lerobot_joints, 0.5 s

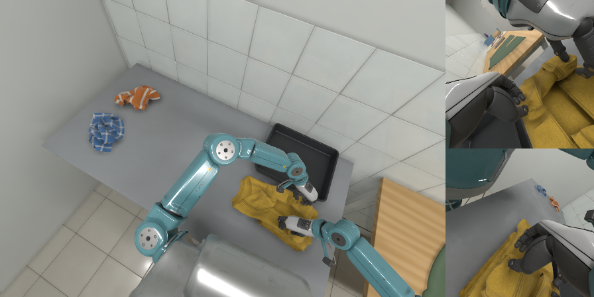R joints 116 44 -101 116 115 -53 -36, 434 -86 869, 1 -4 -100, -17 99 -4, 28, tips 15 25 124, 21 68 125, 4 68 125. L joints 127 7 -125 78 -31 32 137, 569 -63 868, 0 -4 -100, -17 98 -4, 12, tips 16 -38 122, 21 -63 124, 4 -66 124. Torso joints 165. Base. Camera 158 97 1692, 41 25 -88, 63 -77 7
{"right_j1.pos": 116.0, "right_j2.pos": 44.4, "right_j3.pos": -101.4, "right_j4.pos": 116.5, "right_j5.pos": 114.8, "right_j6.pos": -53.3, "right_j7.pos": -36.2, "right_grip.pos": 29, "right_thumb_x.pos": 15.1, "right_thumb_y.pos": 25.5, "right_thumb_z.pos": 124.5, "right_index_x.pos": 21.3, "right_index_y.pos": 67.8, "right_index_z.pos": 125.3, "right_middle_x.pos": 4.0, "right_middle_y.pos": 68.4, "right_middle_z.pos": 125.2, "left_j1.pos": 127.2, "left_j2.pos": 7.2, "left_j3.pos": -125.2, "left_j4.pos": 77.5, "left_j5.pos": -31.0, "left_j6.pos": 32.4, "left_j7.pos": 137.4, "left_grip.pos": 12, "left_thumb_x.pos": 16.0, "left_thumb_y.pos": -37.8, "left_thumb_z.pos": 121.7, "left_index_x.pos": 21.2, "left_index_y.pos": -63.3, "left_index_z.pos": 124.0, "left_middle_x.pos": 3.9, "left_middle_y.pos": -65.6, "left_middle_z.pos": 124.3, "t1.pos": 164.7, "forward.pos": 0.0, "left.pos": 0.0, "turn_left.pos": 0.0}

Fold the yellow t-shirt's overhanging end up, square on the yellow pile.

{"right_j1.pos": 119.9, "right_j2.pos": 43.5, "right_j3.pos": -98.3, "right_j4.pos": 115.5, "right_j5.pos": 119.3, "right_j6.pos": -57.2, "right_j7.pos": -34.7, "right_grip.pos": 29, "right_thumb_x.pos": 14.9, "right_thumb_y.pos": 25.3, "right_thumb_z.pos": 124.6, "right_index_x.pos": 21.3, "right_index_y.pos": 67.6, "right_index_z.pos": 125.2, "right_middle_x.pos": 4.0, "right_middle_y.pos": 68.3, "right_middle_z.pos": 125.3, "left_j1.pos": 131.6, "left_j2.pos": 8.5, "left_j3.pos": -123.7, "left_j4.pos": 77.9, "left_j5.pos": -29.5, "left_j6.pos": 36.5, "left_j7.pos": 138.5, "left_grip.pos": 28, "left_thumb_x.pos": 15.5, "left_thumb_y.pos": -25.6, "left_thumb_z.pos": 124.5, "left_index_x.pos": 21.2, "left_index_y.pos": -67.6, "left_index_z.pos": 125.2, "left_middle_x.pos": 3.9, "left_middle_y.pos": -67.6, "left_middle_z.pos": 125.5, "t1.pos": 166.4, "forward.pos": 0.0, "left.pos": 0.1, "turn_left.pos": 0.0}
